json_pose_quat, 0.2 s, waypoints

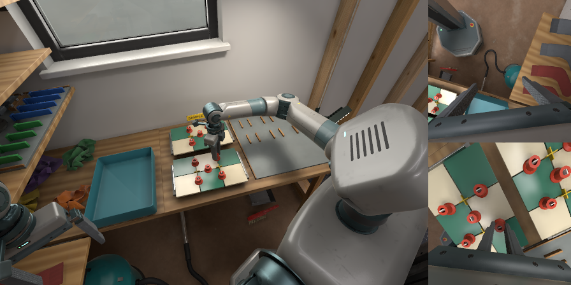R 605 -115 76, 0 0 -100, 43 -90 0, 27. L 435 479 315, 0 0 -100, 0 100 0, 128. Base. Camera 88 289 817, 56 -43 -70, -65 -75 -6
{"right": {"position": [0.605, -0.115, 0.076], "rotation": [0.001, 0.975, 0.220, -0.001], "gripper": 0.027}, "left": {"position": [0.435, 0.479, 0.315], "rotation": [0.001, -0.001, -1.000, 0.000], "gripper": 0.128}, "base": [0.000, 0.000, 0.000]}

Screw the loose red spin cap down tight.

{"right": {"position": [0.605, -0.115, 0.075], "rotation": [0.000, 0.996, -0.087, 0.003], "gripper": 0.023}}
